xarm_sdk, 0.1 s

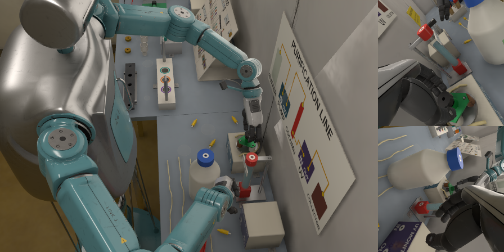R 427 -202 179, 47 -4 -88, 8 100 0, 35, tips 15 22 124, 21 72 125, 4 71 125. L 526 69 149, 0 0 -100, -18 98 0, 35, tips 15 -22 124, 21 -72 126, 4 -72 125. Base. Camera 252 -710 1146, 6 64 -77, 100 -8 1
right.set_servo_cartesian([427.4, -201.7, 179.1, -179.8, 28.1, 175.2])
right.set_gripper_position(310)
right.move_thumb(15.2, 21.7, 124.1)
right.move_index(21.1, 72.0, 125.1)
right.move_middle(4.2, 71.4, 125.3)
left.set_servo_cartesian([525.7, 69.2, 149.1, 179.9, 0.0, -169.5])
left.set_gripper_position(314)
left.move_thumb(15.3, -21.7, 124.4)
left.move_index(21.2, -72.4, 125.8)
left.move_middle(4.0, -71.8, 125.4)
base.move(0.0, 0.0, 0.0)

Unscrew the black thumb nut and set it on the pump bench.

right.set_servo_cartesian([427.7, -201.8, 179.0, -179.8, 28.1, 175.2])
right.move_thumb(15.3, 21.0, 124.3)
right.move_index(21.0, 71.1, 125.4)
right.move_middle(4.2, 71.6, 125.4)
left.set_servo_cartesian([525.8, 69.2, 149.0, 179.8, 0.0, -169.5])
left.set_gripper_position(252)
left.move_thumb(15.3, -26.7, 124.4)
left.move_index(21.2, -66.4, 125.8)
left.move_middle(4.0, -66.8, 125.4)
